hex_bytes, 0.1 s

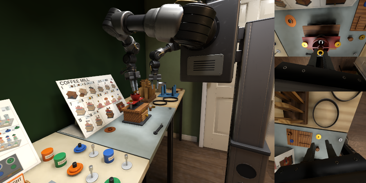R 154 197 1136, -1 100 0, 100 1 -8, 33. L -22 154 857, 13 99 -11, 65 0 76, 20. Base. Camera 1227, -1 19 98, 100 4 0

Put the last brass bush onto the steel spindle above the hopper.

800800800800800800B238007FE812800800800E4D800800800
